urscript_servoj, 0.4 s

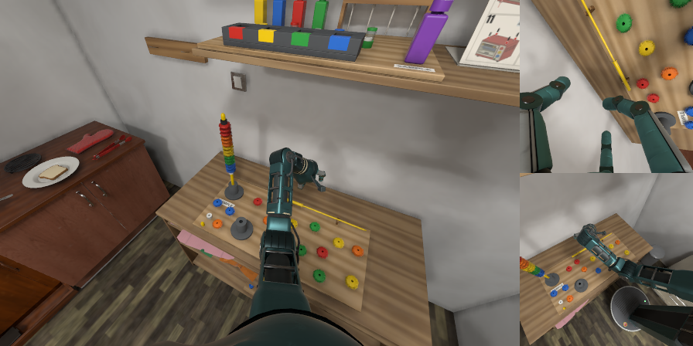R joints -18 42 76 -48 -87 -102, 683 81 279, 42 -3 -91, -39 90 -21, 79, tips 0 -68 152, 2 1 148, -63 36 152. Torso joints 755. Base. Head 23 45. Camera 105 32 873, 65 28 -70, 40 -92 0
servoj([-0.3069, 0.7373, 1.3287, -0.8435, -1.5159, -1.7752])
rq_move(119)
set_thumb([0.000, -0.068, 0.152])
set_index([0.002, 0.001, 0.148])
set_middle([-0.063, 0.036, 0.152])
set_torso([0.755])
set_base([0.000, 0.000, 0.0000])
set_head([0.4084, 0.7795])

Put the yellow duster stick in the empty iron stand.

servoj([-0.3070, 0.7426, 1.3363, -0.8429, -1.5244, -1.7844])
set_middle([-0.064, 0.037, 0.152])
set_torso([0.710])
set_base([0.000, 0.000, 0.0004])
